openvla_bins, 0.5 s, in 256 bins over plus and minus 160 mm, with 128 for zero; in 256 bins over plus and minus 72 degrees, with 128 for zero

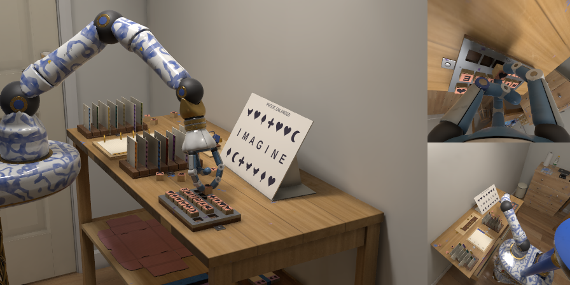R -22 113 1679, 17 99 0, 46 -8 -88, 28, tips 0 28 103, 17 8 146, -17 8 146. Base. Camera 679, 0 -95 -31

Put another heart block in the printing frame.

128 131 128 127 128 128 23 128 128 128 128 128 128 128 128 128 128 128 128
